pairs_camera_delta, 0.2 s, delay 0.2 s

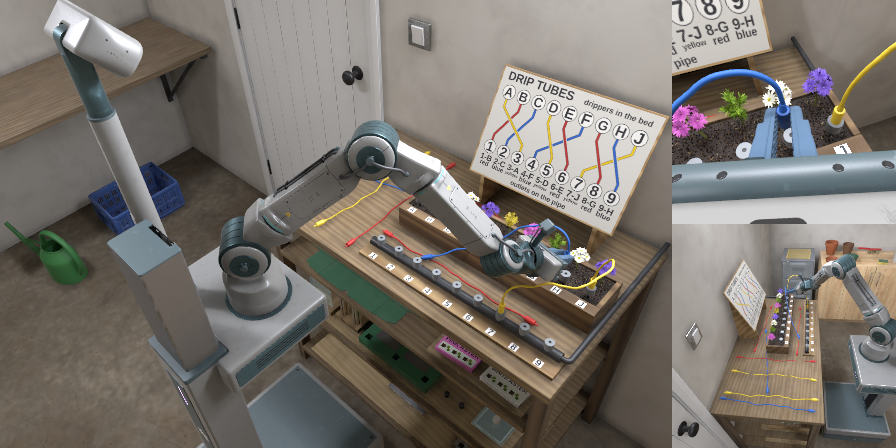R 525 75 1306, 81 2 58, 48 56 -68, 13. Base. Camera 1149, -9 -73 -68

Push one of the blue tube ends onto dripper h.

position x=+5 y=+9 z=+7 rotation rx=+0.7 ry=+0.3 rz=-0.4 grip=-12
